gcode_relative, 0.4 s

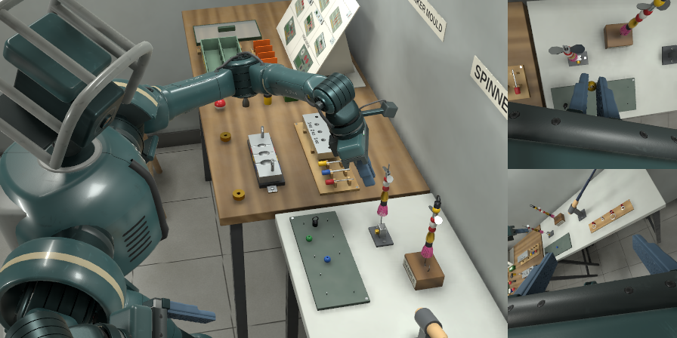R 276 -361 384, 68 35 -65, 9 -91 -40, 110. L 542 202 204, 38 -5 -92, -12 -99 1, 13. Base. Camera 366 -790 1044, -4 77 -64, 100 3 -3

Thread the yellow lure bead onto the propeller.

T2 G91 G1 X40.6 Y32.7 Z19.1 A0.0 B0.0 C0.3 S0.0
